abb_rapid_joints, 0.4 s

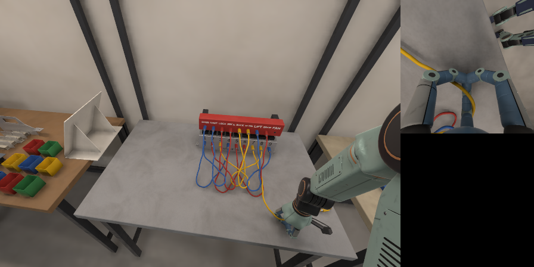R joints 12 28 131 4 15 -135, 346 -78 869, 0 0 -100, -49 87 -1, 0, tips 0 -7 130, 5 2 130, -6 2 130. Torso joints 305. Base. Camera 54 222 1565, 74 11 -66, 14 -99 0
MoveAbsJ [12.0,28.1,130.9,3.7,15.3,-134.9], vmax, fine, tool0;
g_MoveTo 0.0;
Set_thumb [0.0,-7.1,130.5];
Set_index [5.2,2.2,130.3];
Set_middle [-6.0,2.1,130.5];
Set_torso [304.6];
Set_base [0.0,0.0,0.0];

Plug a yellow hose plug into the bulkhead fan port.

MoveAbsJ [14.0,20.5,128.1,2.5,25.7,-120.5], vmax, fine, tool0;
g_MoveTo 13.6;
Set_thumb [0.0,8.3,117.8];
Set_index [-16.8,-9.6,108.3];
Set_middle [16.0,-8.9,108.4];
